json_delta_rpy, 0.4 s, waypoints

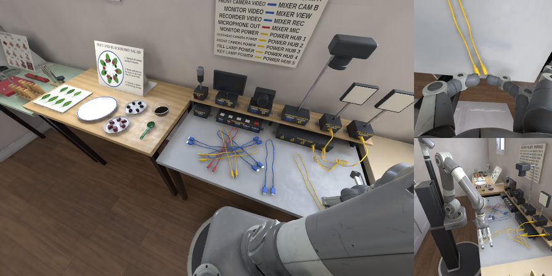R 279 -289 72, 0 -5 -100, -1 -100 5, 12, tips 0 -19 158, 30 125 157, 0 16 160, -30 125 157. Base. Head 16 52. Camera 12 177 701, 59 17 -79, 28 -96 0

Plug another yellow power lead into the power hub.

{"arm": {"position": {"x": 4.0, "y": -0.7, "z": -23.9}, "rotation": {"roll": 0.1, "pitch": 0.1, "yaw": 0.8}, "thumb": {"thumb_x": 0.0, "thumb_y": 0.1, "thumb_z": 0.0}, "index": {"index_x": 0.0, "index_y": 0.1, "index_z": 0.0}, "middle": {"middle_x": 0.0, "middle_y": -0.4, "middle_z": -0.1}, "ring": {"ring_x": 0.0, "ring_y": 0.6, "ring_z": 0.1}}, "base": {"forward": 0.3, "left": 0.0, "turn_left": 0.0}, "head": {"pan": 0.1, "tilt": 0.0}}
